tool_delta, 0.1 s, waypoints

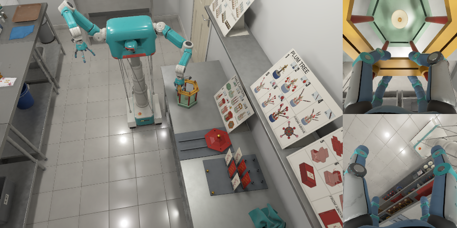R -697 1167 1434, 0 100 0, 98 0 18, 126, tips 0 -73 123, 72 0 123, 0 72 123, -72 0 123. L 72 1413 1305, 0 100 -1, 81 -1 -58, 46, tips 0 29 122, 30 0 122, 0 -30 122, -31 0 122. Base. Camera 2451, 0 81 59, 100 0 0

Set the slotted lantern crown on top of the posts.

R500500500 L499500499500500501486t500497499i495500499m500505499r505500499 B499500500
